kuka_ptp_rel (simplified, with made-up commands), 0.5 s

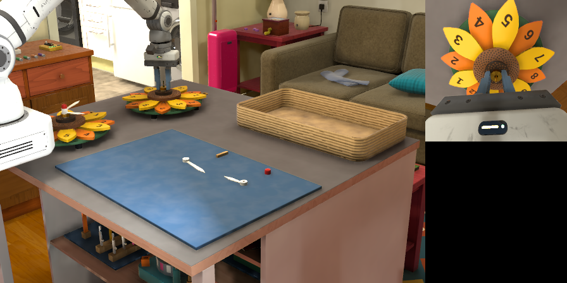R joints -8 55 75 0 50 158, 712 92 79, 0 0 -100, -51 86 -1, 24. Torso joints 546. Base. Camera -577 -1378 625, 67 65 -36, 69 -73 -2

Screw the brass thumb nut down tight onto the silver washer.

PTP_REL {A1 0.03, A2 -0.01, A3 0.04, A4 0.04, A5 -0.09, A6 0.16}
GRIP(36.0)
